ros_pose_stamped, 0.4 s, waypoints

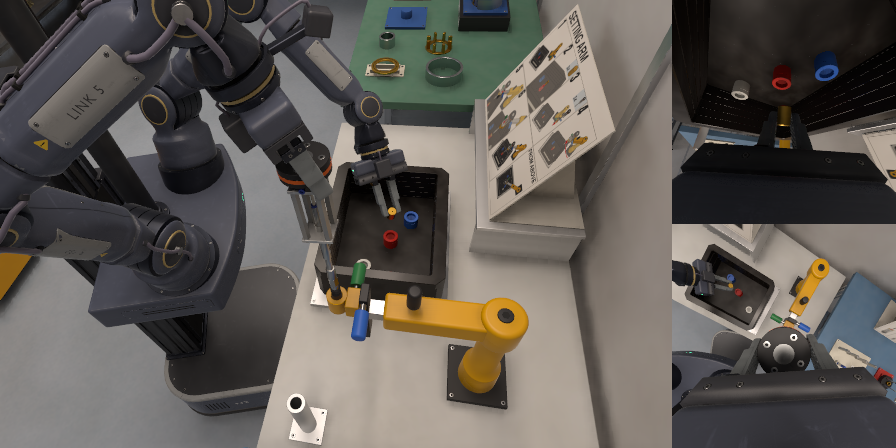R 379 -328 523, 32 -4 -95, 29 -95 13, 64. L 526 -89 132, 15 -63 -76, 98 21 1, 19. Base. Camera 400 -692 884, 0 61 -79, 99 -12 -9
right_pose: {position: {x: 0.3790, y: -0.3276, z: 0.5232}, orientation: {x: 0.974, y: 0.155, z: 0.160, w: 0.043}}
right_gripper: {position: 0.0635}
left_pose: {position: {x: 0.5258, y: -0.0890, z: 0.1317}, orientation: {x: 0.591, y: 0.729, z: -0.212, w: 0.273}}
left_gripper: {position: 0.0188}
base: {forward: 0.0000, left: 0.0000, turn_left: 0.000}

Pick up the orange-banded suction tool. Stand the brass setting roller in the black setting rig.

right_pose: {position: {x: 0.3789, y: -0.3274, z: 0.5241}, orientation: {x: 0.974, y: 0.155, z: 0.160, w: 0.044}}
right_gripper: {position: 0.0537}
left_pose: {position: {x: 0.5210, y: -0.1020, z: 0.0887}, orientation: {x: 0.574, y: 0.718, z: -0.245, w: 0.309}}
left_gripper: {position: 0.0003}
base: {forward: 0.0001, left: 0.0000, turn_left: 0.000}
